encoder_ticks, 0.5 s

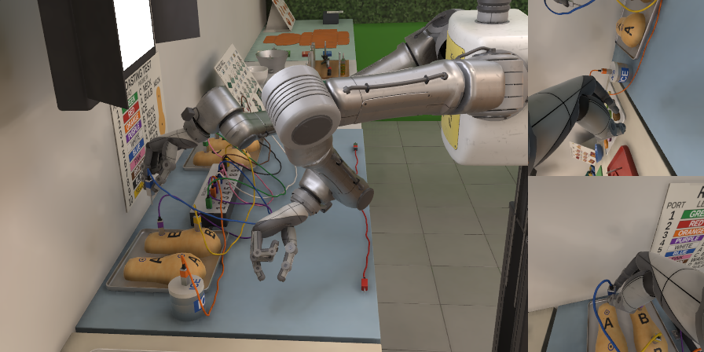R joints 63 6 -52 73 14 -76 108, 787 135 223, 27 49 -83, 88 -48 -1, 1, tips 17 39 134, 18 63 135, 7 49 67, -11 47 60. L joints 88 52 -133 136 27 -97 108, 502 304 106, 0 66 -75, -100 1 0, 12, tips 15 -31 134, 16 -71 135, 7 -47 80, -11 -44 71. Torso joints 805. Base. Camera 355 1358 801, 13 -90 -41, -99 -12 -5
2768,2121,1457,2882,2206,1187,3278,1,17,39,134,18,63,135,7,49,67,-11,47,60,3051,2635,530,3597,2356,940,3278,12,15,-31,134,16,-71,135,7,-47,80,-11,-44,71,805,0,0,2048

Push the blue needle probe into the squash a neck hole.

2783,2043,1412,2641,2176,1364,3314,0,24,60,126,20,42,127,7,49,67,-11,47,60,3051,2633,530,3597,2358,939,3278,12,15,-30,134,16,-71,135,7,-48,80,-11,-43,71,806,0,0,2048
